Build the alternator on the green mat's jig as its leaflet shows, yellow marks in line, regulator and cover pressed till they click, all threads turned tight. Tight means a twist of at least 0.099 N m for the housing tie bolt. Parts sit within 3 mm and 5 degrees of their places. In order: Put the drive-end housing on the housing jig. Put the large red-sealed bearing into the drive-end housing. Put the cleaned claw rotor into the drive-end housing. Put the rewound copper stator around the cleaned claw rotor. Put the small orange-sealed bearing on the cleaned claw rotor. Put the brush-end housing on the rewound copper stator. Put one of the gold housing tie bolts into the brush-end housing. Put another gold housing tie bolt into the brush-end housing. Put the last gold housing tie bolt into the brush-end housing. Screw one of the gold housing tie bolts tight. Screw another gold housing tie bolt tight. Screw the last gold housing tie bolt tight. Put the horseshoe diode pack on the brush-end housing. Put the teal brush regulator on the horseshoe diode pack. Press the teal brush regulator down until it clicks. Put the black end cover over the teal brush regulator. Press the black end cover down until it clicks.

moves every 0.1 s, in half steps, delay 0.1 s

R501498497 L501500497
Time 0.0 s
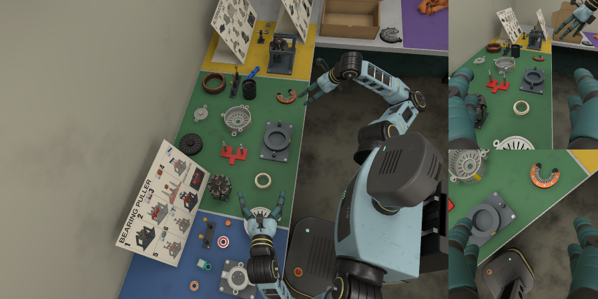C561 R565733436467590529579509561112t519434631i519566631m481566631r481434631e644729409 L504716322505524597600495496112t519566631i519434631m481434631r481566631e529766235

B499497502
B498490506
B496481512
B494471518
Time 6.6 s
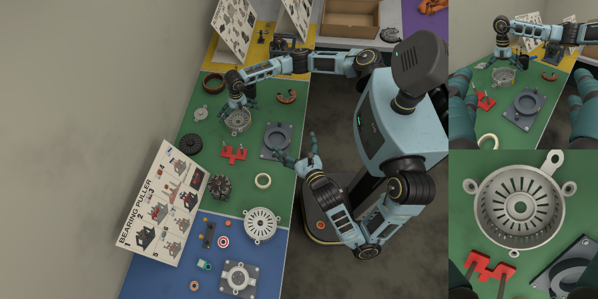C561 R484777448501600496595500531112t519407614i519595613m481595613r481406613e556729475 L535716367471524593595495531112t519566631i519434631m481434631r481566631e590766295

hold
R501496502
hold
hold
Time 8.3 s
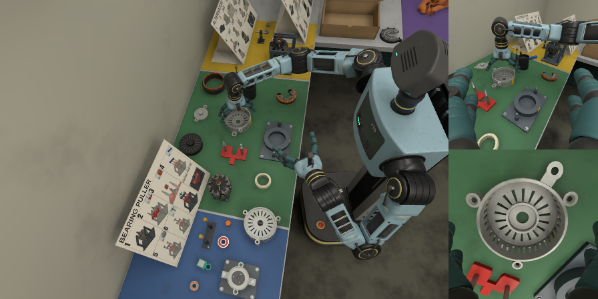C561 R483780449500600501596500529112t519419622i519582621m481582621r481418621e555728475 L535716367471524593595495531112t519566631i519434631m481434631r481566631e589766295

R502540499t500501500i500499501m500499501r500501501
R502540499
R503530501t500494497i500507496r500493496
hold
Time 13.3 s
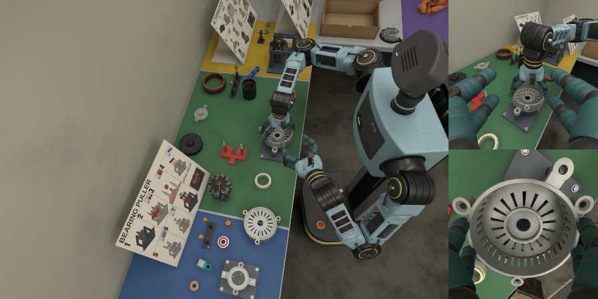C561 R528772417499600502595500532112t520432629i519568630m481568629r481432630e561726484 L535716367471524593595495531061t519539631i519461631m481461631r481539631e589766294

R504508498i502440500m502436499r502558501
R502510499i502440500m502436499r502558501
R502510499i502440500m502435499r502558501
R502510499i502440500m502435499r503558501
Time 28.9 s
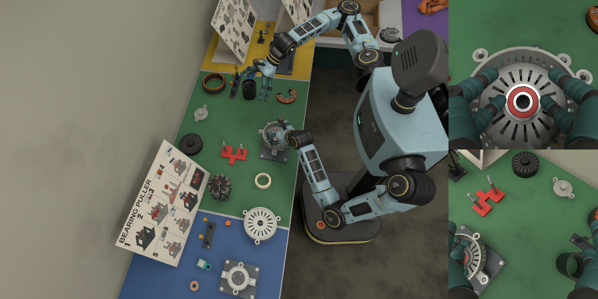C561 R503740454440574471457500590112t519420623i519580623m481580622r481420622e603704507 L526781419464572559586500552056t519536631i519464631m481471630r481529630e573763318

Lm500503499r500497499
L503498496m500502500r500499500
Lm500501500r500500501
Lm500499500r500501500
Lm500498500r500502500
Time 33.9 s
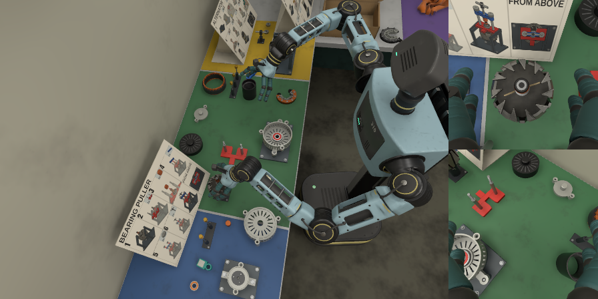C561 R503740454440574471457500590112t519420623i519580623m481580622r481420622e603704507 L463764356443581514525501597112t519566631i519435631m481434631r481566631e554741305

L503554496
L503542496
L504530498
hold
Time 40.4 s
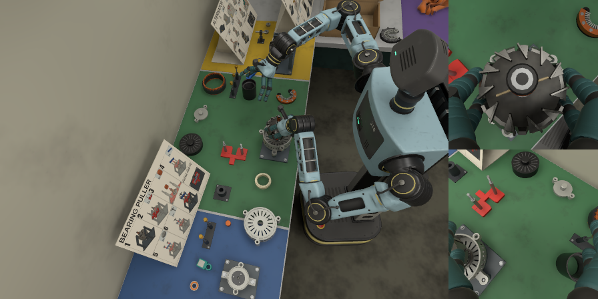C561 R503740454440574471457500590112t519420623i519580623m481580622r481420622e603704507 L528764416470582549586501552089t519552632i519447632m481448632r481551632e556748319

L504500494
L506500495
L506500495
L505500496e509510500
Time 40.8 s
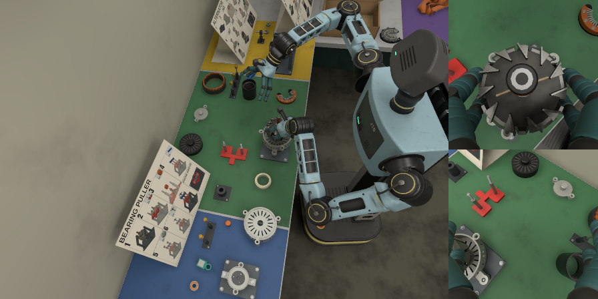C561 R503740454440574471457500590112t519420623i519580623m481580622r481420622e603704507 L528766416470582549586500552089t519552632i519447632m481448632r481551632e557749318

L505500496e507510501
L505500496e506506499
L506500495e503502496
L506502495e503502496
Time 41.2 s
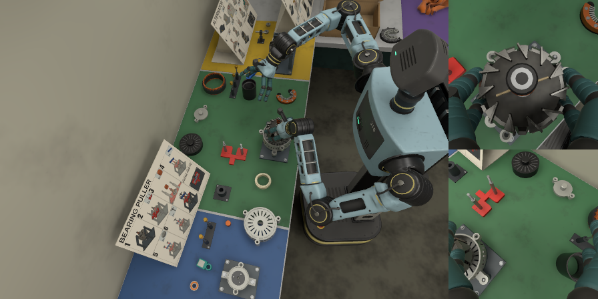C561 R503740454440574471457500590112t519420623i519580623m481580622r481420622e603704507 L528769416470582549586500551089t519552632i519447632m481448632r481551632e558750318

L506502495e501502497
L505500496e501502497
L505500496e501502497
L505500496e501502497
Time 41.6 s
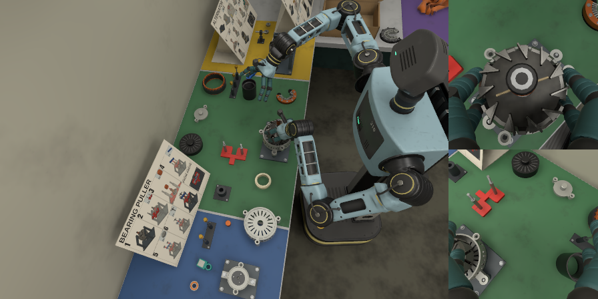C561 R503740454440574471457500590112t519420623i519580623m481580622r481420622e603704507 L528771416470582549586500552089t519552632i519447632m481448632r481551632e559751318

L505498496e501502497
L505494496e499500498
Le499498498
hold
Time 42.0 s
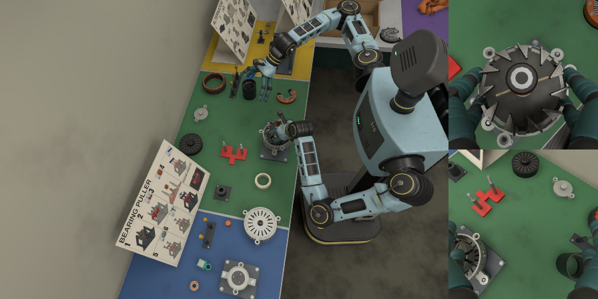C561 R503740454440574471457500590112t519420623i519580623m481580622r481420622e603704507 L528772416470582549586501551089t519552632i519447632m481448632r481551632e559752318

hold
hold
L505488496
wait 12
L504500498t500479500i500534499m500533499r500467498
L504502498t500498500i500503500m500503500r500497500
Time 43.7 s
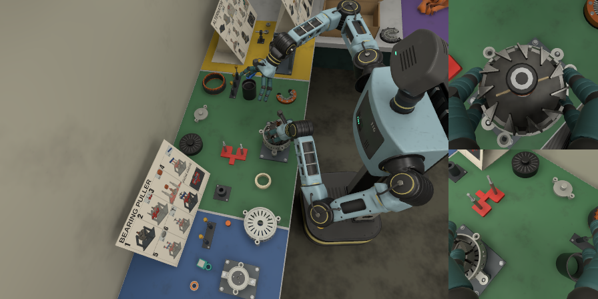C561 R503740454440574471457500590112t519420623i519580623m481580622r481420622e603704507 L528772416470582549586501552089t519552632i519447632m481448632r481551632e559751318

Lt500502500i500498500m500498500r500502500
Lt500504500i500496500m500497500r500504500
L503498496t500510500i500491500m500491500r500510500
L503496496t500510500i500490500m500489500r500511500
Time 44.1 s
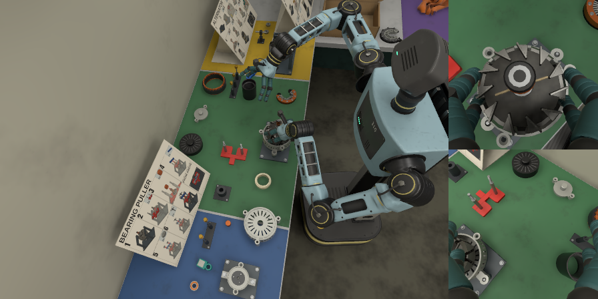C561 R503740454440574471457500590112t519420623i519580623m481580622r481420622e603704507 L528772416470582549586501552095t519555632i519443631m481444632r481554632e559751318

Li500493500m500493500
Li500498500
L501498497
Lm500500499
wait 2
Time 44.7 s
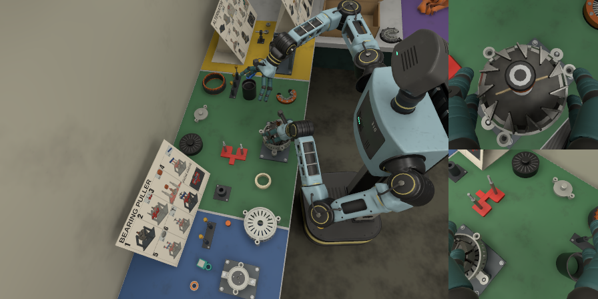C561 R503740454440574471457500590112t519420623i519580623m481580622r481420622e603704507 L528772416470582549586501552112t519565631i519435632m481435632r481565632e559751318

L502468499
L504438498
L504416498r500500499
L502410499
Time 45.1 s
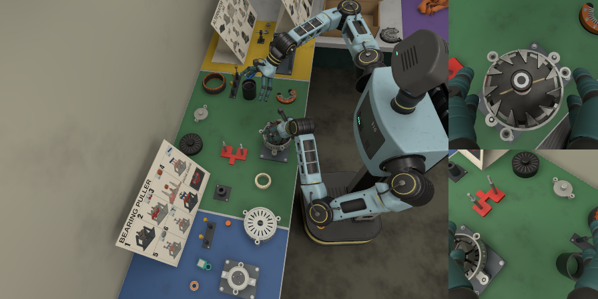C561 R503740454440574471457500590112t519420623i519580623m481580622r481420622e603704507 L528766416470582549586501552112t519565632i519435632m481435631r481565632e558750318

L501408497e476468525
L501408497e478468528
L501410497
L504414498
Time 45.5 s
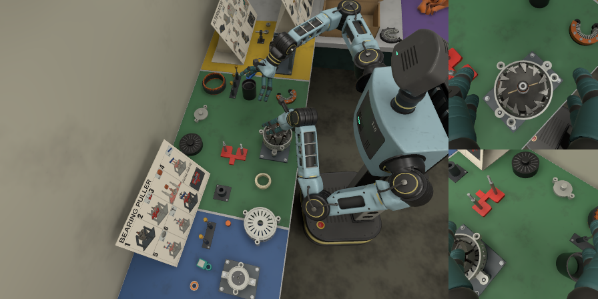C561 R503740454440574471457500590112t519420623i519580623m481580622r481420622e603704507 L528750416470582549586500551112t519565632i519435632m481435631r481565631e553744322

L504440498
L504468498
hold
hold
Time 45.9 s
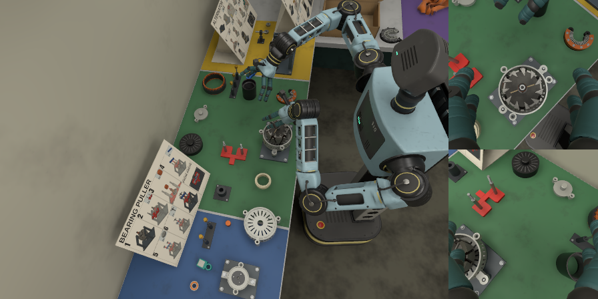C561 R503740454440574471457500590112t519420623i519580623m481580622r481420622e603704507 L528741416470582549586501552112t519565632i519435632m481435631r481565631e550739326

hold
B500500501
B499496508
B498489520
B497482535
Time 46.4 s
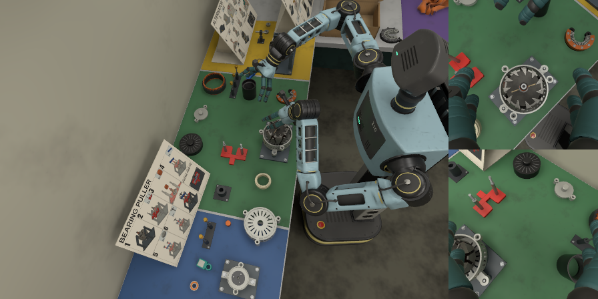C561 R502740453440574470455500590112t519420623i519580623m481580622r481420622e602704508 L528740415469582548585501553112t519565632i519435632m481435631r481565631e551739326

B496476548
B496470558
B495466565
B495464571
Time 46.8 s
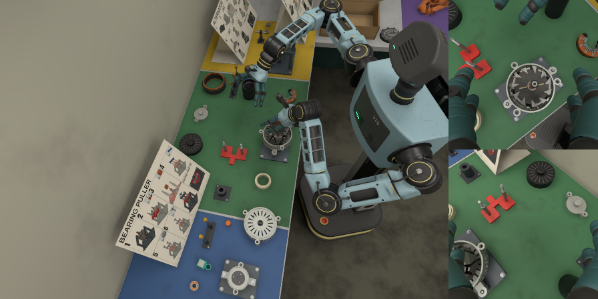C561 R494740445445574462442500582112t519420623i519580623m481580622r481420622e586704513 L525740411462582543576501565112t519565632i519435632m481435631r481565631e560739326

B495463573
B495463571
B495466565
B496470558
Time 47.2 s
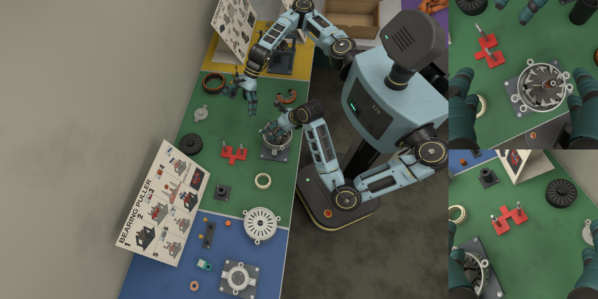C561 R484740431455574451426500567112t519420623i519580623m481580622r481420622e559704517 L522741405454582534560501580112t519565632i519435632m481435631r481565631e575739329

B497476548
B497482535
B498489521
hold
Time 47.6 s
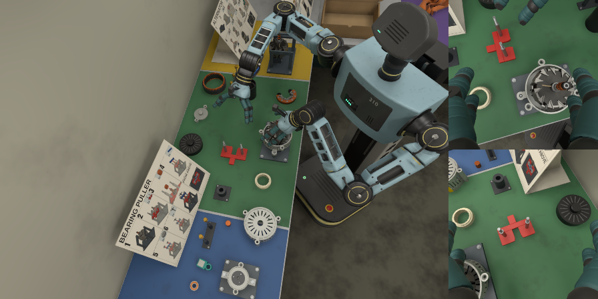C561 R480740421462575445418500557112t519420623i519580623m481580622r481420622e541704517 L521741400450582527549501587112t519565632i519435632m481435631r481565631e584739333

hold
hold
hold
hold
